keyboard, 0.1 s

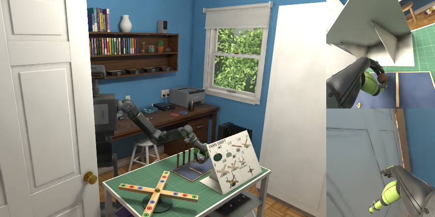R -651 350 1291, 67 50 -55, -47 -29 -83, 96, tips 15 -12 123, 21 106 124, 4 106 125, -13 107 122, -28 104 102. L 260 795 1536, 0 100 1, -96 0 26, 26, tips 15 -26 124, 24 -66 125, 6 -67 125, -10 -42 56, -22 -41 51. Base. Camera 886, 0 27 96, 100 -1 0

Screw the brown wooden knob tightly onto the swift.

L> a13 r3 s20 x15
